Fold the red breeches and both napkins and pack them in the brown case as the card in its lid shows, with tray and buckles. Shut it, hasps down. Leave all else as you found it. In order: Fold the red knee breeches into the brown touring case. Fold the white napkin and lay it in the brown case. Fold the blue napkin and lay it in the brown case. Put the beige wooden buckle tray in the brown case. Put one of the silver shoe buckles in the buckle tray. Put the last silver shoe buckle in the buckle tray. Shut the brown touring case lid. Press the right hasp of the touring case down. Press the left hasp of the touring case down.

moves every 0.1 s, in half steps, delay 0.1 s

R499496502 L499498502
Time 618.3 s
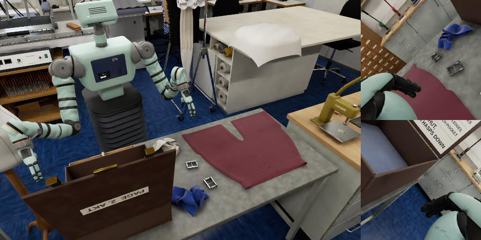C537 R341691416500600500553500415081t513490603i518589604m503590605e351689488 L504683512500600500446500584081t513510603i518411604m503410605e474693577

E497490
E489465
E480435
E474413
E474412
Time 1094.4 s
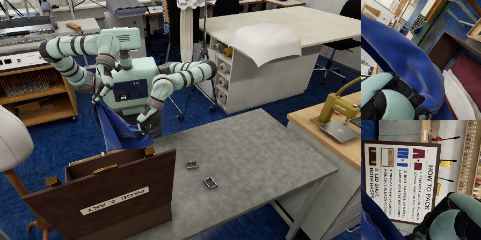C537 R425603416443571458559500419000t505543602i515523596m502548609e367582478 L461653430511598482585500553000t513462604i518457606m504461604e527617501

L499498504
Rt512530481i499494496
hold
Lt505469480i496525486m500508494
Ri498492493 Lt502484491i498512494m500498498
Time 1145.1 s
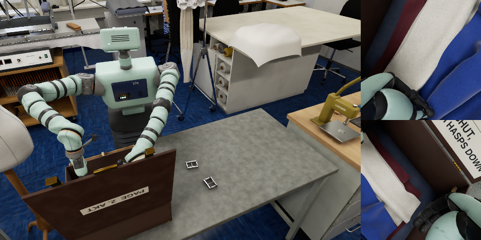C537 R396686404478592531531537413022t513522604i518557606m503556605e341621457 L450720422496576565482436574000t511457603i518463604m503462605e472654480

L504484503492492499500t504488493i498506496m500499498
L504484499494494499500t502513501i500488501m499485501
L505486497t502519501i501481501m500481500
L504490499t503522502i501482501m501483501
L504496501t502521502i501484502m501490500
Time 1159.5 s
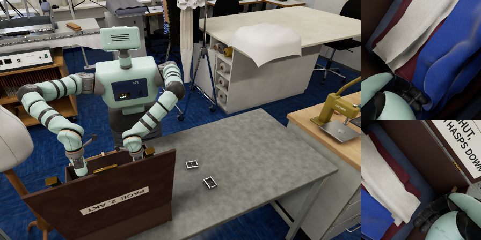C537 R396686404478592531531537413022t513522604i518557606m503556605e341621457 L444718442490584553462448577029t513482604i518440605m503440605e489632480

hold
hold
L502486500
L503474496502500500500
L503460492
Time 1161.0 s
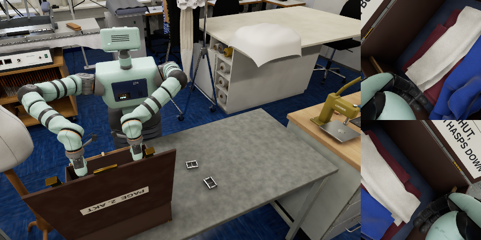C537 R396686405478592531531537413022t513522604i518557606m503556605e341621457 L445691430484588546466452581029t513482604i518440605m503440605e492620484

L503474482
L501486492498500502500
hold
hold
hold
hold
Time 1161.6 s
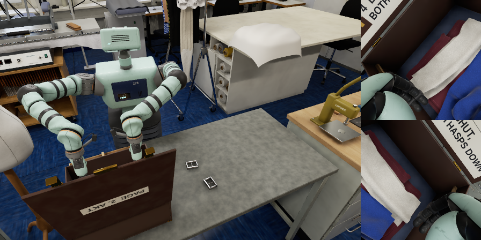C537 R396686405478592531531537413022t513522604i518557606m503556605e341621457 L445686426482588544467453582029t513482604i518440605m503440605e492619484

R504508499504504501500i500499500
R505520493510508502500t500504499i500496499m500499500
R507534485514512502500t500501500i500499500
R507544481517516505500t500504499i500497499
R507548483519516505500t500499500i500501500
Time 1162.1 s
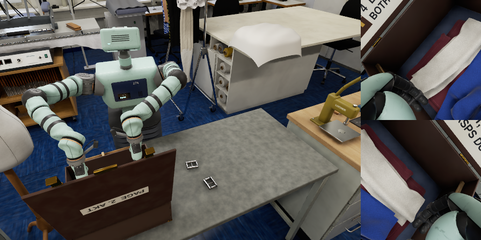C537 R397693402479589541524545414019t513524604i518554605m503556605e346624454 L445687426482588544467453582029t513482604i518440605m503440605e492619484

R506550487519516505500
R506550489519518505500
R506548491519518505500
R505550495519516505500
R502550498516514503500
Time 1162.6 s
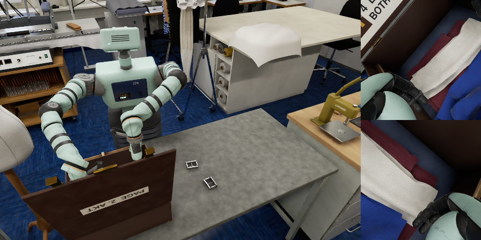C537 R399707398484577562508563423020t513523604i518555605m503556605e361637448 L445687426482588544467453582029t513482604i518440605m503440605e492619484

R502550502508508501500
R499546504
R499536504
R501526504
R501512504
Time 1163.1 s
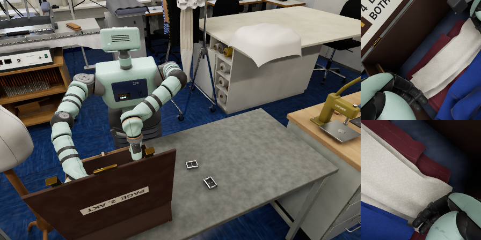C537 R399720398486573567503568427020t513523604i518555605m503556605e369649448 L445686426482588544467453582029t513482604i518440605m503440605e492619484

hold
hold
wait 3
R499496506
hold
hold
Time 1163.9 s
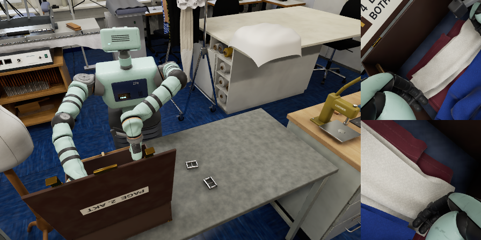C537 R399721398486573567503568427020t513523604i518555605m503556605e369650448 L445687426482588544467453582029t513482604i518440605m503440605e492619484

hold
hold
R501502506500500502500
R499508508
R499510508
R499508506
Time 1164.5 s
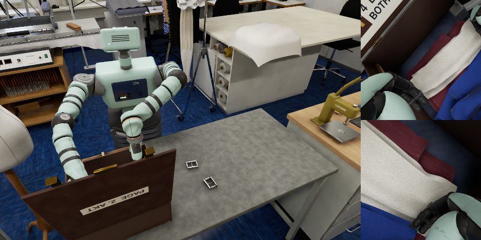C537 R399723399486573567503568427020t513523604i518555605m503556605e369651448 L445687426482588544467453582029t513482604i518440605m503440605e492619484

R499504506
R499500508
R498498512
R497496516
R497494516
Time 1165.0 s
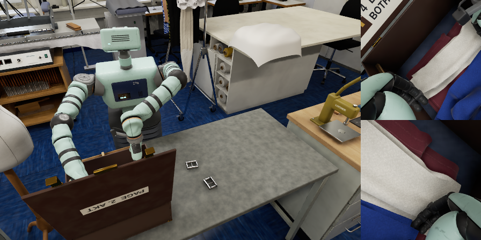C537 R398724400485573567503568426020t513523604i518555605m503556605e367651448 L445687426482588544467453582029t513482604i518440605m503440605e492619484

R497494516502500500500e498492500
R497494518
R499490516
R501488516
R502488514
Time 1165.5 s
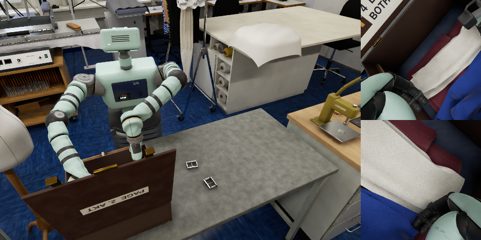C537 R398723403485573567503568427020t513523604i518555605m503556605e363647448 L445687426482588544467453582029t513482604i518440605m503440605e492619484

hold
Rt500505500i500497500m500499500
Rt501509498i500494499m500497499
Rt501511497i500493498m500496499
R499496504t500506499i500496499
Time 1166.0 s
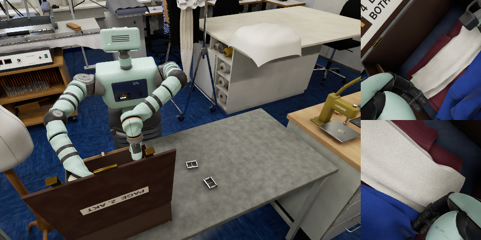C537 R398723404485572567503568427011t514529603i518551605m503554604e362646448 L445687426482588544467453582029t513482604i518440605m503440605e492619484

Rt499493502i500506501m500503501
hold
Rm500503501
hold
Rt500498500
hold
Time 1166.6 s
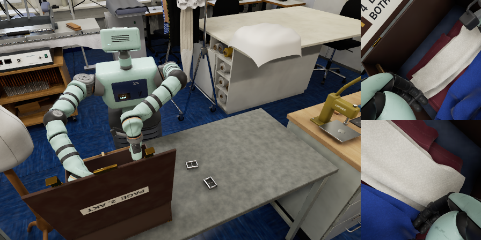C537 R398723405485572567503568427020t513524604i518556605m503556605e362646448 L445687426482588544467453582029t513482604i518440605m503440605e492619484

hold
Rt500497500i500503500m500503500
R500496500498502500500
R498496502
R497498506
R499500508
R499502508
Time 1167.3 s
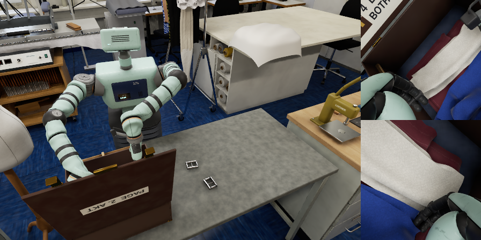C537 R397723405486573567502568427025t513520604i518559605m503558605e361646448 L445687426482588544467453582029t513482604i518440605m503440605e492619484

R499500508
R499500508
R498498510
R500496510
R501496508
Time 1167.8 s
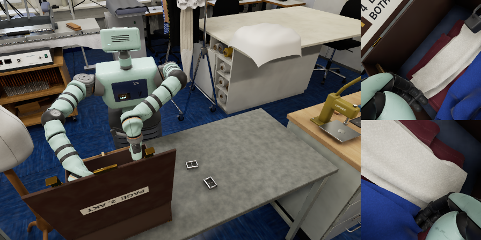C537 R397724406486573567502568427026t513520604i518559605m503558605e360646448 L445687426482588544467453582029t513482604i518440605m503440605e492619484

hold
hold
hold
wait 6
R501496504504500501500
R501494506508498501500t500503500i500498500m500497500
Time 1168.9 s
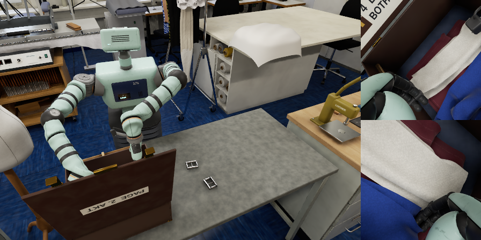C537 R397724407486573567502568427026t513520604i518559605m503558605e359645448 L445687426482588544467453582029t513482604i518440605m503440605e492619484

R501494504508498501500t500505500i500496500m500495500
R502494500508500501500t500505500m500495500
R502494500506502501500t500504500i500496500m500495500
R502494500504500501500t500504500i500496500m500495500
R500494498t500504500i500496500m500495500
